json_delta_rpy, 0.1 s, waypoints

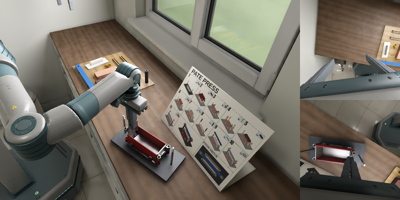R 328 -681 109, 0 0 -100, -2 100 0, 3. L 676 256 292, 0 0 -100, 0 -100 0, 128. Base. Camera -72 -1119 795, 56 48 -68, 65 -76 0

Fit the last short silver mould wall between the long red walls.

{"right": {"position": {"x": -0.2, "y": 0.5, "z": -9.7}, "grip": 0.00}, "left": {"position": {"x": 0.0, "y": 0.8, "z": -0.2}, "rotation": {"roll": -0.1, "pitch": -0.1, "yaw": 0.0}}, "base": {"forward": 0.0, "left": 0.2, "turn_left": 0.0}}
